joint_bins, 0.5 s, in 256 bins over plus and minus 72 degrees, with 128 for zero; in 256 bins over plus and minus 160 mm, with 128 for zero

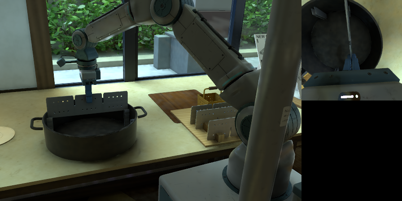R joints -18 48 16 69 -14 64 -49, 626 292 133, 0 0 -100, 100 -9 0, 3. Torso joints 458. Camera -374 491 535, 84 -38 -37, -40 -91 2

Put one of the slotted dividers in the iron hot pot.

128 134 127 131 126 119 129 0 128
